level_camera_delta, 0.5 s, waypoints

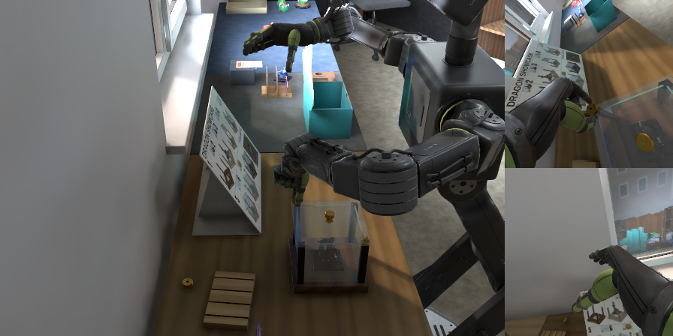R 28 477 1237, -50 47 -72, -86 -35 37, 96, tips 15 -12 123, 21 106 124, 4 106 125, -13 107 122, -28 104 102. L 92 779 1068, 0 100 0, 15 0 -99, 15, tips 14 -27 124, 16 -69 125, 7 -45 69, -9 -41 62, -21 -41 56. Camera 1754, -1 54 84, 100 2 0

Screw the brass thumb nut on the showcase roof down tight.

R500500500 L500500500500500500485t498483497i503517496m500500499r500500499l500500499
